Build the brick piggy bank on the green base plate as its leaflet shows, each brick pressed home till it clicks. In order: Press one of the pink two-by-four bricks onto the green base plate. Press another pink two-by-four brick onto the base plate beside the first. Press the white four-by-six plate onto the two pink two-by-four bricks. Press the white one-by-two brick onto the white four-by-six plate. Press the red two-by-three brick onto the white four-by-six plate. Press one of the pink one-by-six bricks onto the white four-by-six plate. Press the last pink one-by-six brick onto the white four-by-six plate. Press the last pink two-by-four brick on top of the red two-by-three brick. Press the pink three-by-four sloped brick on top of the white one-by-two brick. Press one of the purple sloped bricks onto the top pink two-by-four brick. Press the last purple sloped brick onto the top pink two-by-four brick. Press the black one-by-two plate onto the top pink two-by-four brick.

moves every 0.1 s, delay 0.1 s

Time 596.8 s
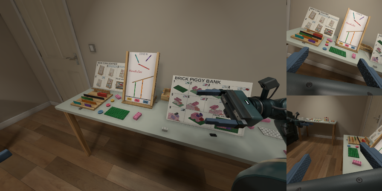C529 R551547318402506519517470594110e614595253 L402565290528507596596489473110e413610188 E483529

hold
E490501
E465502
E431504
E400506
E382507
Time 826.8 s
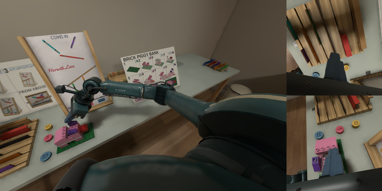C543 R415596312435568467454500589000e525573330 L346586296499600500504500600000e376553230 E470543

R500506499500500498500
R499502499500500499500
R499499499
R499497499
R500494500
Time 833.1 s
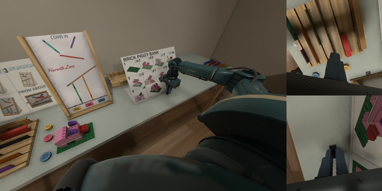C543 R546614380500600500439500579008e595554324 L346586295499600500504500600000e376553230 E470543

R452485473500519501500
R452486472500520501500
R452487472499520501500
R451487472499520500500
R451487472499520500500e469503515
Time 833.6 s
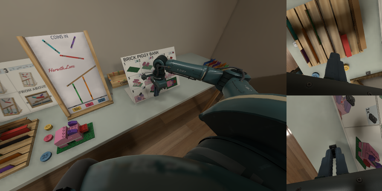C543 R522606367500600501469499595008e587556329 L346586295499600500504500600000e376553230 E470543

R452487473500520501500e468502514
R453488473500520501500e464503513
R453488473500520500500
R452487472499520500500
R452487472499520501500
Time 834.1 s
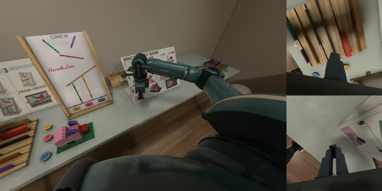C543 R496599352500600501505499600008e568557336 L346586295499600500504500600000e376552230 E470543

R453488473500519501500e456491507
R453488473500519500500e456484506
R452487473499520500500e454481503
R452488473499520500500e453484499
R453488473500520501500e450490494
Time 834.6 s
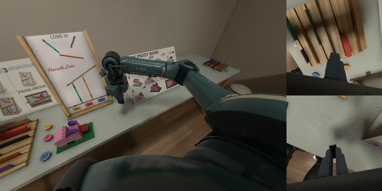C543 R470592338501600500539500592008e544552339 L346586295499600500504500600000e376552230 E470543

R453488472500520501500e451493490
R453489472500519500500e453482488
R452491471500519500500e452481484
R453493471500519501500
R453497469500520501500
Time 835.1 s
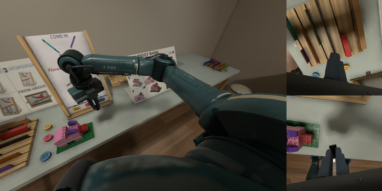C543 R445586323501600500569499572008e518545334 L346586295499600500504500600000e376552230 E470543

R457503470500519500500
R466511473500516500500
R478518480500511501500
R489519488500507501500
R497515496
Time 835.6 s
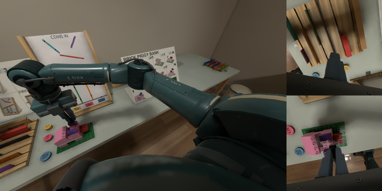C543 R425590309501600500588499548008e498545322 L346586295499600500504500600000e376552230 E470543

R500510500
R501507501
hold
R500501500
hold
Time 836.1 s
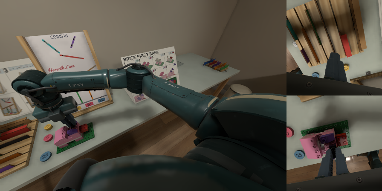C543 R424595308500600500589500546008e498547321 L346586295499600500504500600000e376552230 E470543

hold
R498500501499500500500
R497500502499501500500
R498502502
R499503501
R500503500
